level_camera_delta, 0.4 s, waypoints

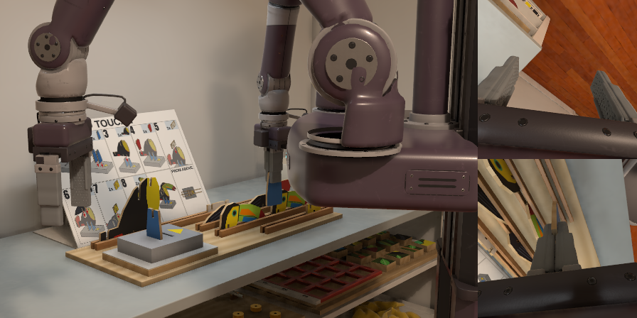R 81 347 1575, 0 100 1, 56 1 -83, 5. L -242 250 937, 0 100 0, -15 0 -99, 94. Base. Camera 1267, 0 19 98, 100 0 0

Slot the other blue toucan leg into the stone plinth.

R422481437500551500495 L500500500500500500500 B500500500
